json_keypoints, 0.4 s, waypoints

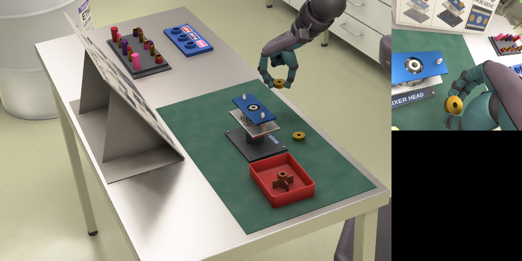R 468 -32 127, 0 0 -100, 68 -73 0, 23, tips 15 26 124, 24 63 125, 6 64 125, -10 41 58, -22 41 53. Base. Camera 1104 1179 903, -27 -79 -55, -92 38 -10
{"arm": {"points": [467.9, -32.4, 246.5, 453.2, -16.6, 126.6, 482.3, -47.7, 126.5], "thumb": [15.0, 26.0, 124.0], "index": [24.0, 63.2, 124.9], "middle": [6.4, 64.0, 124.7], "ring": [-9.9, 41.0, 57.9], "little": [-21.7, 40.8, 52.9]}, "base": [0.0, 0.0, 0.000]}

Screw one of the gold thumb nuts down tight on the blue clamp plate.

{"arm": {"points": [545.1, -47.1, 260.7, 533.2, -38.7, 140.8, 555.2, -55.3, 140.6], "thumb": [15.9, 40.7, 120.0], "index": [22.7, 55.7, 122.8], "middle": [6.1, 56.1, 121.8], "ring": [-9.9, 41.8, 56.2], "little": [-21.7, 41.7, 51.1]}, "base": [0.1, 0.0, 0.000]}
